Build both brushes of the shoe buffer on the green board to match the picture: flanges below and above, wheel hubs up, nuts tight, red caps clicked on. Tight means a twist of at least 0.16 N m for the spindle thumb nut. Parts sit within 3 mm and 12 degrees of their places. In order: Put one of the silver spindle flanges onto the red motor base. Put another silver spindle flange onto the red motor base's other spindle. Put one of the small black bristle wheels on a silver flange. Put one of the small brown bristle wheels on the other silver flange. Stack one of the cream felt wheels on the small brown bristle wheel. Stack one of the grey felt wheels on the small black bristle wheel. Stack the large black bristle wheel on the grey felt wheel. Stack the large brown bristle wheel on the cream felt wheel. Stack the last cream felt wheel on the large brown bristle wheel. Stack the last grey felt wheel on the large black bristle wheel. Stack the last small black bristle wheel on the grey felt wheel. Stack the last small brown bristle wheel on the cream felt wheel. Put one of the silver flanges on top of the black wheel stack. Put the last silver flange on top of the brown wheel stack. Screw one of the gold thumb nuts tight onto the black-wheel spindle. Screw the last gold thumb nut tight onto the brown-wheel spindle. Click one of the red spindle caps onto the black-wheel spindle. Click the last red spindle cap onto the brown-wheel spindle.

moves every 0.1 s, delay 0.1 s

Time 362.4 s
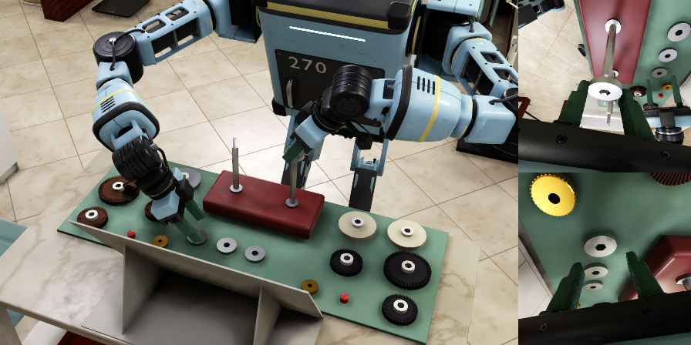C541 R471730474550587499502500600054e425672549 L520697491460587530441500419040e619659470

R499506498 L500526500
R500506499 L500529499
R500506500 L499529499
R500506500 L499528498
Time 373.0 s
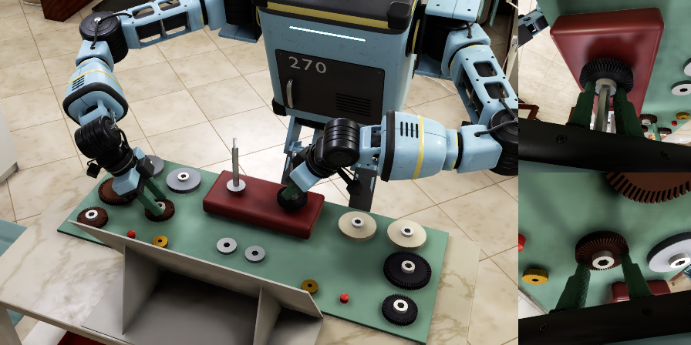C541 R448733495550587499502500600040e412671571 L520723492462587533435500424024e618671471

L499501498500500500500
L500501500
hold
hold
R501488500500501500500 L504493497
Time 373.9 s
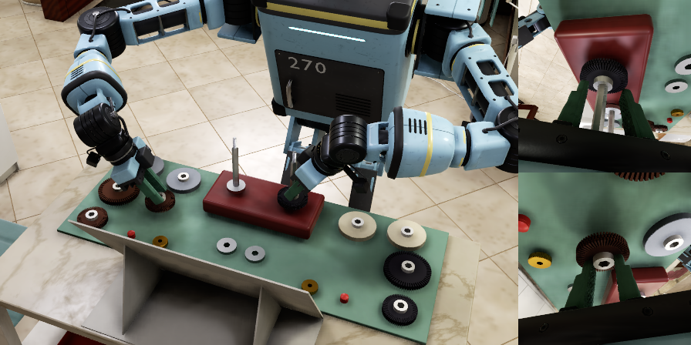C541 R450723495550587497507500600025e411668572 L524719489462587532435500424040e622669471

R525451503500506499500e498480503 L548509489500501500500
R527453503500506499500 L551511489
R529454504500506500500 L551511489e545499520
R532457504500506500500 L550512490e543497522
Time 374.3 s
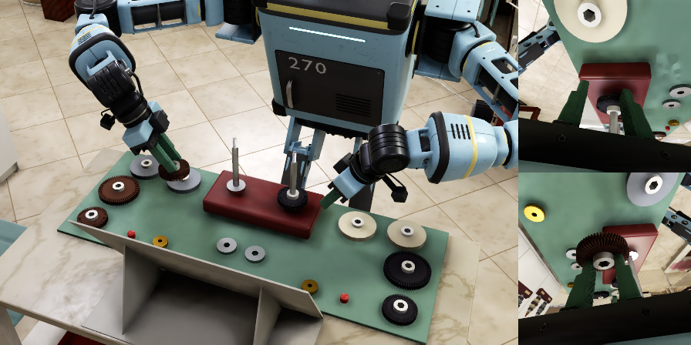C541 R460701496550586492516500599025e410659574 L544722485462587532435500424040e641670477

R536460505500506500500 L550513490e540498524
R541468506500506499500 L551514489e537499526
R543477507500506499500 L549513489e533497526
R539491508500505500500 L541512491
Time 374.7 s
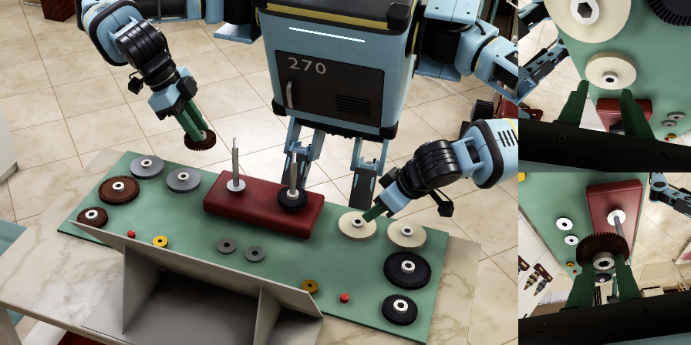C541 R474686499548587488524500597025e412652571 L563726481462587533435500424040e659669488

R531500507500504500500 L532510493499501500500
R520504504 L520506496
R510502501500501499500 L509503498
R503501500 L503501499
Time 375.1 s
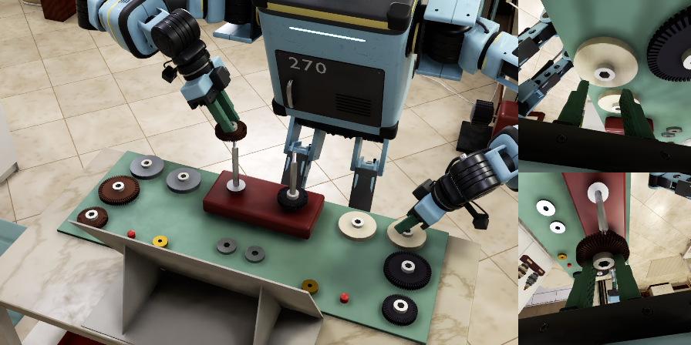C541 R490683502547587485531500595025e414649567 L581731477462587533434499425040e668668496

hold
hold
R500504502 L500501500
R501509503 L500503501
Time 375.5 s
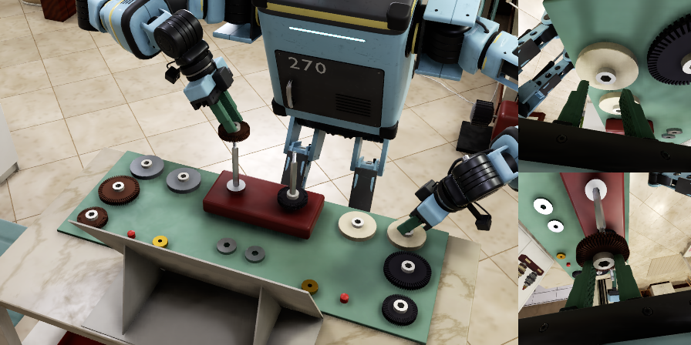C541 R491683502548586484531500595025e414649566 L582731477462587533434500425040e668668496

R501513502 L500504501
R500516501 L500504500
R499520500e498505503 L500504500
R500524500 L500504500
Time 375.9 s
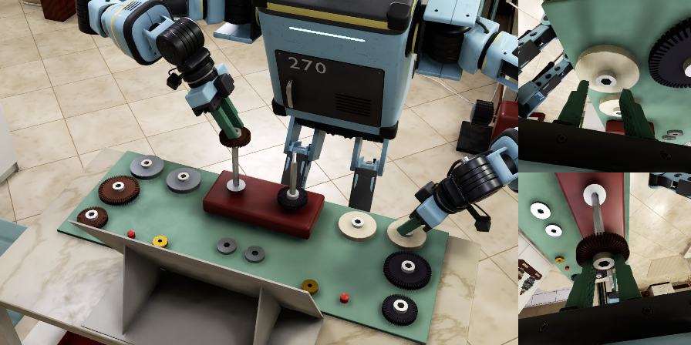C541 R491688503548587484531500595025e413652567 L582733477463587533434500425040e668669496

R500529501 L500503500
R500534501 L500504500
R500535500 L499504500
R500535501 L500504500
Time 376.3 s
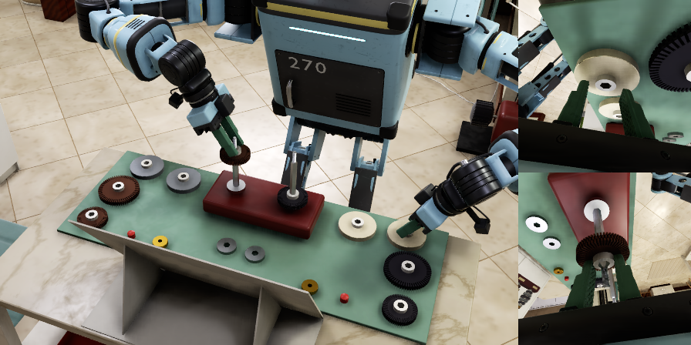C541 R491701503548586484531500595025e413657568 L582734477462587533434500425040e668669496

R500535501 L500503500
R501533501e501511498 L500503500
R501523501
R501511501
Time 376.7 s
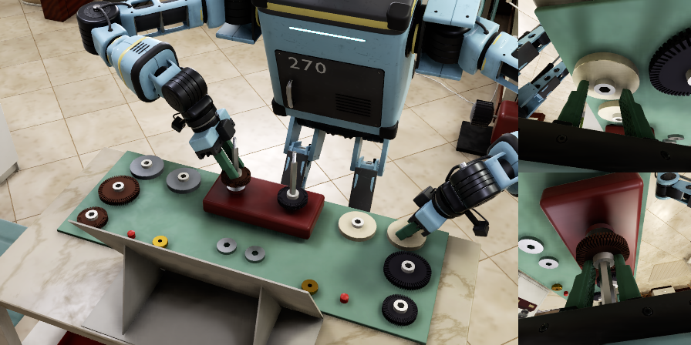C541 R491716503548586484532500595025e413663567 L581736477463587533434500425040e668670496

R500504501
hold
hold
R501500501501500500515 L500500500501500500460
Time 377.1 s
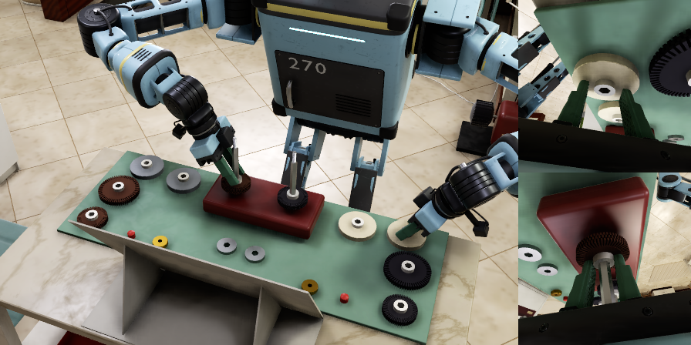C541 R491719503548586484532500595025e413664567 L582736477463587533434500425040e668670496

hold
hold
hold
hold
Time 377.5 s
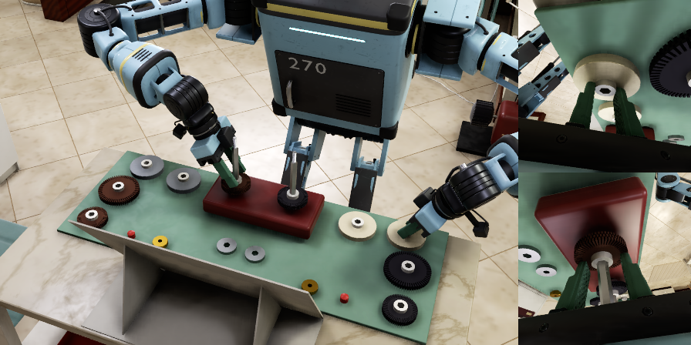C541 R491719503548587485532500595040e413664567 L582736477463586533434500425024e668670495

hold
R495492501499498500500 L500490501
R490486503499496500500 L500477503
R484488506500495500500 L497465510
R477496509500494500500 L493458517
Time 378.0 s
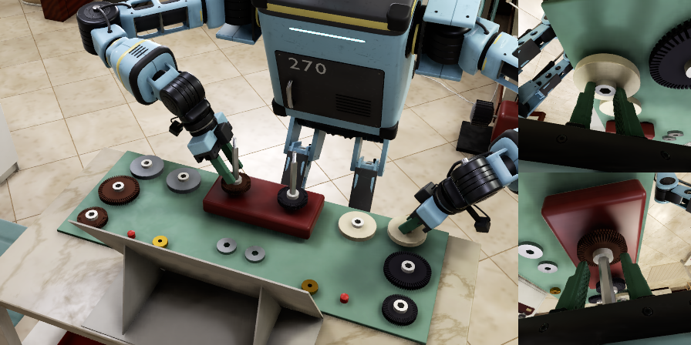C541 R489716503548586485529500596040e412663569 L582731478462587533434500425024e668669496

R467506513500492500500 L487456520
R459514518501490500500 L481457520e495487493
R458519523501489500500 L475460516
R462521526500490500500 L470463513
